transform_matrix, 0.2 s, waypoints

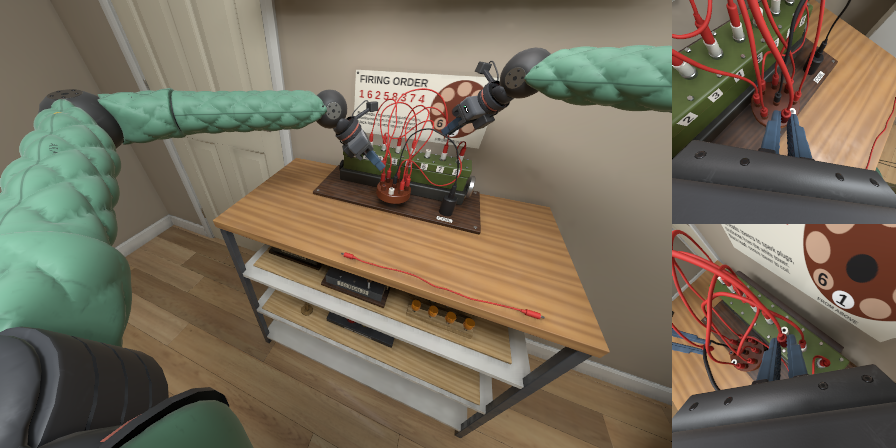R 912 31 1073, 41 54 -74, 80 -60 0, 10. L 791 191 991, 32 -60 -73, -88 -47 0, 11. Base. Camera 141 37 1304, 70 32 -64, 41 -91 0
right matrix: 0.448 0.797 0.407 0.912 0.587 -0.605 0.539 0.031 0.675 -0.002 -0.738 1.073; gripper: 0.010
left matrix: 0.348 -0.880 0.322 0.791 -0.640 -0.474 -0.605 0.191 0.685 0.005 -0.728 0.991; gripper: 0.011
base: 0.000 0.000 0.000

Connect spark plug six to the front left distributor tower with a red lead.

right matrix: 0.424 0.776 0.467 0.927 0.520 -0.631 0.576 0.056 0.741 -0.001 -0.671 1.044; gripper: 0.000
left matrix: 0.337 -0.866 0.370 0.797 -0.579 -0.500 -0.644 0.183 0.743 0.002 -0.670 0.967; gripper: 0.000
